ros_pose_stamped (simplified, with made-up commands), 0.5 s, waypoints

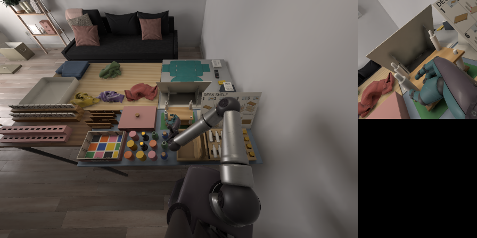R 412 424 156, 43 84 -33, 89 -45 0, 15, tips 15 26 124, 15 68 126, 7 43 74, -10 40 66, -21 39 59. Camera 7 182 868, 49 20 -85, 38 -92 0
pose: {position: {x: 0.4120, y: 0.4244, z: 0.1557}, orientation: {x: -0.695, y: -0.427, z: -0.493, w: 0.302}}
gripper: {position: 0.0147}
thumb: {thumb_x: 0.0148, thumb_y: 0.0258, thumb_z: 0.1242}
index: {index_x: 0.0153, index_y: 0.0676, index_z: 0.1257}
middle: {middle_x: 0.0066, middle_y: 0.0434, middle_z: 0.0736}
ring: {ring_x: -0.0098, ring_y: 0.0403, ring_z: 0.0660}
little: {little_x: -0.0215, little_y: 0.0393, little_z: 0.0593}

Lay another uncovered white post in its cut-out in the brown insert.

pose: {position: {x: 0.4246, y: 0.4491, z: 0.1460}, orientation: {x: -0.694, y: -0.426, z: -0.495, w: 0.302}}
gripper: {position: 0.0231}
thumb: {thumb_x: 0.0148, thumb_y: 0.0201, thumb_z: 0.1242}
index: {index_x: 0.0153, index_y: 0.0736, index_z: 0.1257}
middle: {middle_x: 0.0066, middle_y: 0.0434, middle_z: 0.0738}
ring: {ring_x: -0.0099, ring_y: 0.0395, ring_z: 0.0653}
little: {little_x: -0.0213, little_y: 0.0393, little_z: 0.0593}
